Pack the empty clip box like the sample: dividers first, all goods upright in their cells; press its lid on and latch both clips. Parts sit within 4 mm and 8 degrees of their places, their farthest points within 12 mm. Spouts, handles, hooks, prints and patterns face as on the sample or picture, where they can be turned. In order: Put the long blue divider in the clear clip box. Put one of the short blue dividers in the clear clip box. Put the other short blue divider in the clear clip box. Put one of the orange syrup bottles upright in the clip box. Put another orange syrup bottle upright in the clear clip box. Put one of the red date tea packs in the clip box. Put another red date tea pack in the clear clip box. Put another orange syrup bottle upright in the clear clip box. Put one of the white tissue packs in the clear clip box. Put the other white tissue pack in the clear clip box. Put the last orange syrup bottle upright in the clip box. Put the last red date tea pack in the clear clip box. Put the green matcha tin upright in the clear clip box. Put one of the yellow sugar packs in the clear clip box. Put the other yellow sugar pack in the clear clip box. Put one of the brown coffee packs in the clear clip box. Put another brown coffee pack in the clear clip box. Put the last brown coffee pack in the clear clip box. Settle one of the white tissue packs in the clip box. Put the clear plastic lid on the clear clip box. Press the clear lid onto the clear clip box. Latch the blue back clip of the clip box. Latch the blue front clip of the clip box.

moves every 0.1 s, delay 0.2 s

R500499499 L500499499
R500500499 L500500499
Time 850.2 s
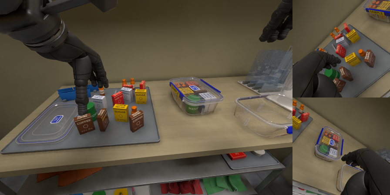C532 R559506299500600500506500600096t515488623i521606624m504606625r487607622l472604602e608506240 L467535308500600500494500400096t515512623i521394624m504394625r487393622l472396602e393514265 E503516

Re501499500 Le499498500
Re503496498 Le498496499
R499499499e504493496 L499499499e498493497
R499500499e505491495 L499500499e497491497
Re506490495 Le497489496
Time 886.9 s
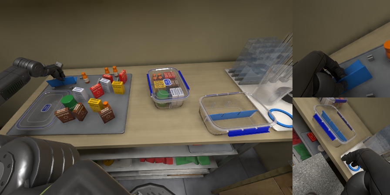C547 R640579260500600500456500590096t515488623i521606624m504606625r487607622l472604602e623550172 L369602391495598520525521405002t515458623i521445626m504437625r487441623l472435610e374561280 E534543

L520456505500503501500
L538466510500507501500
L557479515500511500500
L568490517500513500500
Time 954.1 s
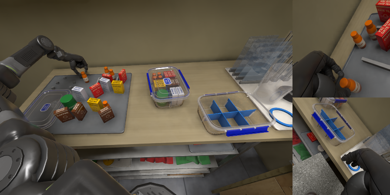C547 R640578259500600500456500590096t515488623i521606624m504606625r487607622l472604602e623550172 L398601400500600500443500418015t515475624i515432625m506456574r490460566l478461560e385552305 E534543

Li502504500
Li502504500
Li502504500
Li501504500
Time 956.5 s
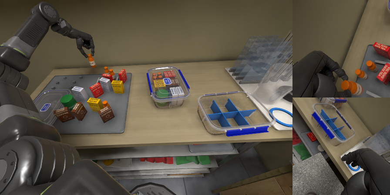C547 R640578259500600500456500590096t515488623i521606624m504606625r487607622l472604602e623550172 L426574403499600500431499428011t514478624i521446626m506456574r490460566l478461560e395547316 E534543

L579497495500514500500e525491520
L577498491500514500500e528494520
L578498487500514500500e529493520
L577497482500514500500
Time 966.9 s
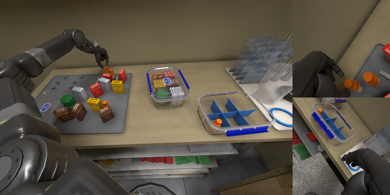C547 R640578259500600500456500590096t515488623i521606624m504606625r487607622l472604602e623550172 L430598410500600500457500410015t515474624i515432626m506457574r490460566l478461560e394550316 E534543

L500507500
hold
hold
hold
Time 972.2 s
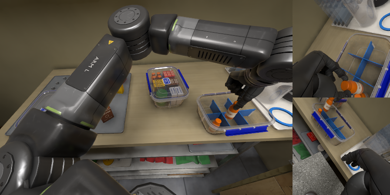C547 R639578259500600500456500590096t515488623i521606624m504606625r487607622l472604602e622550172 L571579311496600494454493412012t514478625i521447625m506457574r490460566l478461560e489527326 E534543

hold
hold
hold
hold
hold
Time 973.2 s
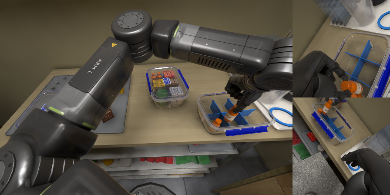C547 R639578259500600500456500590096t515488623i521606624m504606625r487607622l472604602e622550172 L571581311496600495453493412012t514478625i521447625m506457574r490460566l478461560e489528326 E534543

hold
L498499500500499500500
L498499499500498500500
L499500499500497500500
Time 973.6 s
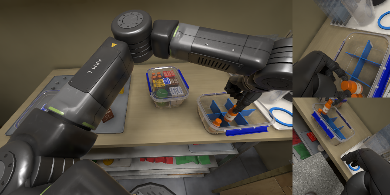C547 R639578259500600500456500590096t515488623i521606624m504606625r487607622l472604602e622550172 L571581311496600495454493412012t514478625i521447625m506457574r490460566l478461560e489528326 E534543

L499500499501497500500e504495496
L499500500501497500500e504495496
L498499499501497500500e504498497
L498500499500497500500e504501498
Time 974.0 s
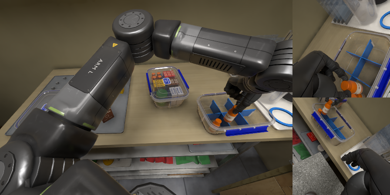C547 R639578259500600500456500590096t515488623i521606624m504606625r487607622l472604602e622550172 L571582311496600495457494410012t514478625i521447625m506457574r490460566l478461560e490527325 E534543

L498500499500497500500
L499500499501496499500
L498500499501496500500
L498501499501497500500
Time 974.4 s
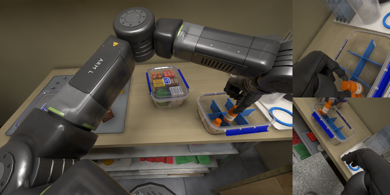C547 R639578259500600500456500590096t515488623i521606624m504606625r487607622l472604602e622550172 L571582311497600495461494408012t514478625i521447625m506457574r490460566l478461560e491527325 E534543

L498503500500498500500
L499510500
L499517500500499500500
L498524500
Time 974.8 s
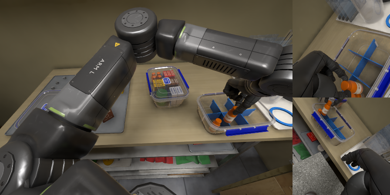C547 R639578259500600500456500590096t515488623i521606624m504606625r487607622l472604602e622550172 L571584311497600496464495407012t514478625i521447625m506457574r490460566l478461560e491528325 E534543

L498527500
L498529500
L498528501e504513501
L498523500
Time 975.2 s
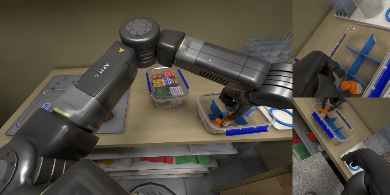C547 R639578259500600500456500590096t515488623i521606624m504606625r487607622l472604602e622550172 L571594311497600496465495407012t514478625i521447625m506457574r490460566l478461560e493533325 E534543

L498516500
hold
L499502500
hold
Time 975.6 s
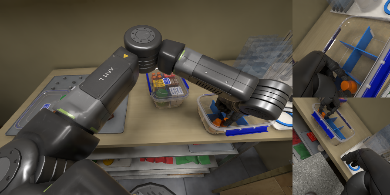C547 R639578259500600500456500590096t515488623i521606624m504606625r487607622l472604602e622550172 L571601311497600496465495407012t514478625i521447625m506457574r490460566l478461560e493537326 E534543

hold
L498499500t501498500i500499500
L498500500t500501500i500501500
Li500499500
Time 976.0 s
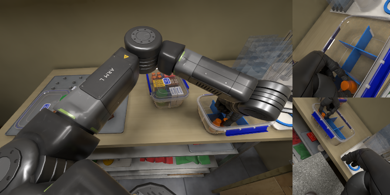C547 R639578259500600500456500590096t515488623i521606624m504606625r487607622l472604602e622550172 L571601311497600496465495407012t514478625i522446626m506457574r490460566l478461560e494537326 E534543

Lt500502500i500499500
Lt500502500i500498500
L499497500t500503500i500496500
L499491500t500503500i498488500
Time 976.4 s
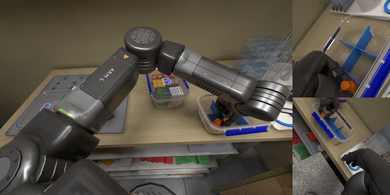C547 R639578259500600500456500590096t515488623i521606624m504606625r487607622l472604602e622550172 L571602312497600496465495407014t514480625i522445626m506457574r490460566l478461560e493537326 E534543

L499483500t501500500i498487500
L498470500t501497500i496490500
L495461501500501499500t501495500
Re500501500 L482459509500505499500t501494500i497499500e476477507
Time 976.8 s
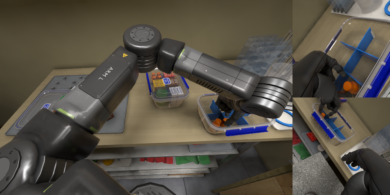C547 R639578259500600500456500590096t515488623i521606624m504606625r487607622l472604602e622550172 L571596312497600496465495407022t514481625i519432626m506457574r490460566l478461560e493535326 E534543

L466466518500510500500i497500500
L451478528500515500500
L442489533500518500500
L437496536500520499500e414508521
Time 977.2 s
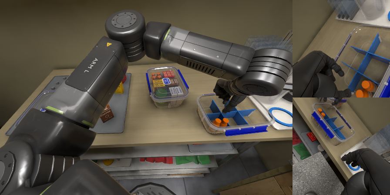C547 R639578259500600500456500590096t515488623i521606624m504606625r487607622l472604602e622550172 L561584318497600497455496411017t515476625i515431626m506457574r490460566l478461560e478528331 E534543

L436498535500520499500e412510512
L435498535500521499500e411513503
L436498534500520500500
L436497536501520500500
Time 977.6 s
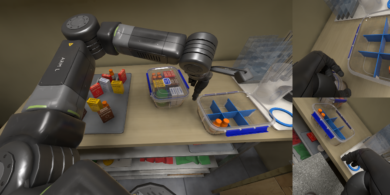C547 R640578259500600500456500590096t515488623i521606624m504606625r487607622l472604602e622550172 L538583331497600498433496426017t515475625i515431626m506457574r490460566l478461560e446532337 E534543

L436499536500520500500
L436499536500520499500
L436498536500520499500
L436499536501520499500
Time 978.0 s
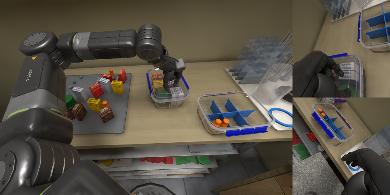C547 R640579259500600500456500590096t515488623i521606624m504606625r487607622l472604602e623550172 L514583345497600498416497446017t515475625i515431626m506457574r490460566l478461560e416541331 E534543

L437499536501521500500
L437500536500521500500
L437500536500521500500
L436501536500521500500
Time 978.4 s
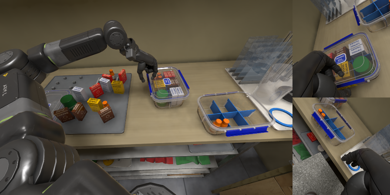C547 R640578259500600500456500590096t515488623i521606624m504606625r487607622l472604602e623550172 L491583358498600499405498469017t515475625i515431626m506457574r490460566l478461560e399547320 E534543

L437500536501521499500
Re501500500 L437501535501521500500e498499498
L437501536501520500500e505497504
L438501535500520500500e511495511
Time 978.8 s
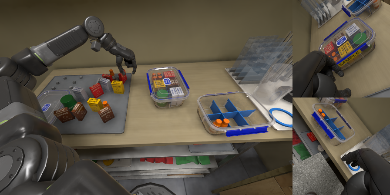C547 R640578259500600500456500590096t515488623i521606624m504606625r487607622l472604602e623550172 L467583372500600500400500495017t515475625i515431626m506457574r490460566l478461560e395549316 E534543

L442501534500519500500
L447502530501518500500
L456505526501515500500
L470509517500510501500
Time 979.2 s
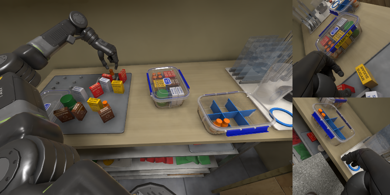C547 R640578259500600500456500590096t515488623i521606624m504606625r487607622l472604602e623550172 L445583385501600500402501520017t515475625i515431626m506457574r490460566l478461560e401547321 E534543

L485512509500506502500
L496509502
L499504500
hold
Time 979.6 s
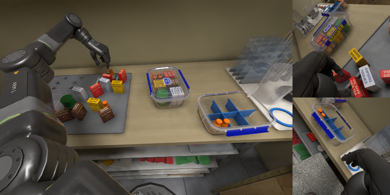C547 R640578259500600500456500590096t515488623i521606624m504606625r487607622l472604602e623550171 L437587390500600500404500529017t515475625i515431626m506457574r490460566l478461560e407547325 E534543

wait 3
L501499499
L502499499
hold
hold
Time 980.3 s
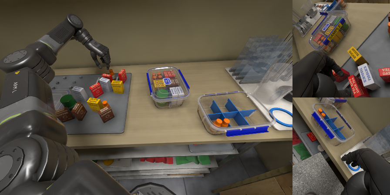C547 R640578259500600500456500590096t515488623i521606624m504606625r487607622l472604602e623550172 L437588390500600500404500529017t515475625i515431626m506457574r490460566l478461560e407547326 E534543

hold
L501500499t500501500i500499500
L501503499t500507500i500493500
L500506499t500512500i500488500
L499508499t500515499i500485499
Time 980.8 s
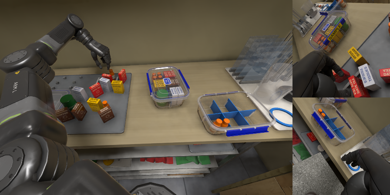C547 R640578259500600500456500590096t515488623i521606624m504606625r487607622l472604602e623550172 L437588390500600500404500529019t515477625i515429626m506457574r490460566l478461560e407547326 E534543

L500510499
L500511499i500495500
L500511499t500502500
L500511499
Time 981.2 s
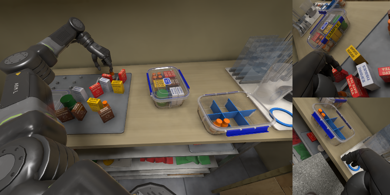C547 R640578259500600500456500590096t515488623i521606624m504606625r487607622l472604602e623550172 L437592390500600500404500529040t515491624i515415625m506457574r490460566l478461560e406549325 E534543

L500511499
L500511499
L500509499
L500509499
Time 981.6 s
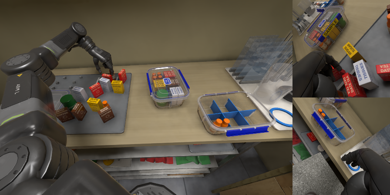C547 R640578259500600500456500590096t515488623i521606624m504606625r487607622l472604602e623550172 L437597390500600500404500529041t515492624i515415626m506457574r490460566l478461560e406550325 E534543

L500507499
L500505499
hold
hold
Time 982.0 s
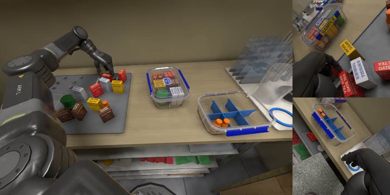C547 R640578259500600500456500590096t515488623i521606624m504606625r487607622l472604602e623550172 L437600389500600500404500529041t515492624i515415626m506457574r490460566l478461560e406551325 E534543

hold
Li504505500
Li504508500
Li503508500
Li503508500
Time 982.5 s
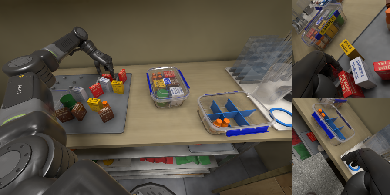C547 R640578259500600500456500590096t515488623i521606624m504606625r487607622l472604602e623550172 L437600389500600500404500529039t515492624i518419626m506457574r490460566l478461560e406552325 E534543

Li502506500
Li502508499
Li502508499
Li502508499
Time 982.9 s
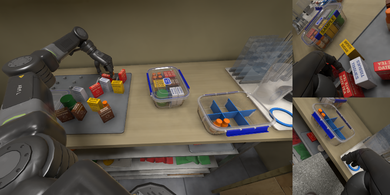C547 R640578259500600500456500590096t515488623i521606624m504606625r487607622l472604602e623550172 L437600389500600500404500529037t515493624i521425626m506457574r490460566l478461560e406552325 E534543

Li500508499
hold
Li497505498
hold
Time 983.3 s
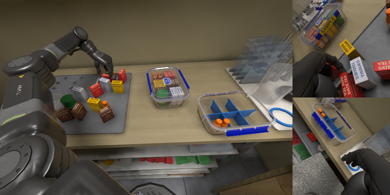C547 R640578259500600500456500590096t515488623i521606624m504606625r487607622l472604602e623550172 L437600389500600500404500529038t515496624i523429626m506457574r490460566l478461560e406552325 E534543

hold
L500492499
L500484499
L500470499
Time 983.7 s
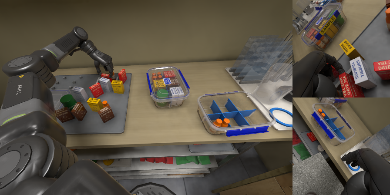C547 R640578259500600500456500590096t515488623i521606624m504606625r487607622l472604602e623550171 L437600389500600500404500529038t515496624i520429625m506457574r490460566l478461560e406551325 E534543

L500460499e503486502
L500451499e505482502
L504449498e506480502
L519456492500498500500
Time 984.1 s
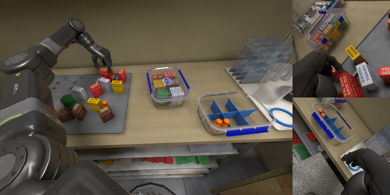C547 R640578259500600500456500590096t515488623i521606624m504606625r487607622l472604602e623550171 L437587389500600500404500529038t515496624i520429625m506457574r490460566l478461560e406547325 E534543

L537467485500496500500
L553481478500494500500
L561491474500493500500
L566496472500492499500
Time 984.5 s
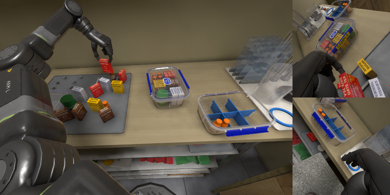C547 R640578259500600500456500590096t515488623i521606624m504606625r487607622l472604602e623550172 L449574385500600501403499525038t515496624i520429625m506457574r490460566l478461560e405544324 E534543

L568498471500492499500
L568497472500492499500e505496504
L568498472499493499500e511494508
L568498472500493499500e516492511
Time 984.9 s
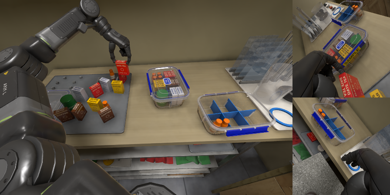C547 R640578259500600500456500590096t515488623i521606624m504606625r487607622l472604602e623550172 L474573375499600501401499515038t515496624i520429625m506457574r490460566l478461560e404544324 E534543

L568500471500492499500e522493511
L567498472500492499500e525490513
L567499472500492499500
L566499473500492500500
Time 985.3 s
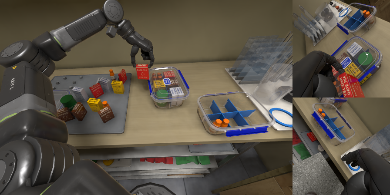C547 R640578259500600500456500590096t515488623i521606624m504606625r487607622l472604602e623550172 L499573364500600500400500505038t515496624i520429625m506457574r490460566l478461560e412541328 E534543

L567500472500492500500
L567500472500493499500e547484514
L567500472500493499500
L566500472500492499500
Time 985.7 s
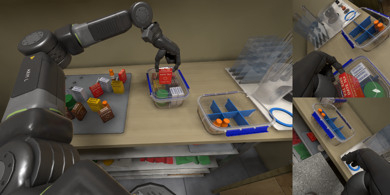C547 R640578259500600500456500590096t515488623i521606624m504606625r487607622l472604602e623550172 L525573354499600500400499495038t515496624i520429625m506457574r490460566l478461560e427536334 E534543

L566501472500492499500e556486506
L564501473500492499500e558483501
L561501474501493500500
L552507477501494500500
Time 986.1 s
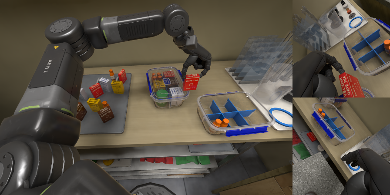C547 R640578259500600500456500590096t515488623i521606624m504606625r487607622l472604602e622550172 L550574343500600500401500486038t515496624i520429625m506457574r490460566l478461560e448530336 E534543

L541513482501495499500
L523517490500497499500
L508516497
L499510500
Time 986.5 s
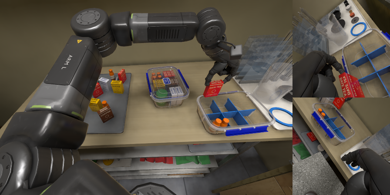C547 R639578259500600500456500590096t515488623i521606624m504606625r487607622l472604602e622550172 L566578336500600500402500479038t515496624i520429625m506457574r490460566l478461560e464529335 E534543

hold
hold
hold
hold
